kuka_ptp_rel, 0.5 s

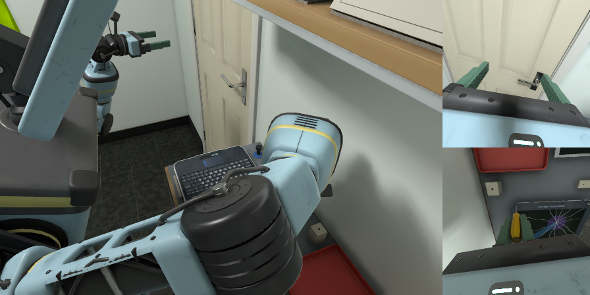R joints 144 22 -126 81 -59 72 126, 577 -152 140, 1 1 -100, -98 -18 -1, 19. L joints 35 46 50 143 -134 83 16, 409 506 355, 97 24 -7, 24 -97 -2, 110. Torso joints 410. Base. Camera 290 -484 663, 24 72 -65, 94 -35 -3

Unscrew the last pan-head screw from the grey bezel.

R: PTP_REL {A1 -0.40, A2 -0.02, A3 -0.05, A4 0.02, A5 -0.31, A6 -0.37, A7 0.32}
R: GRIP(0.4)
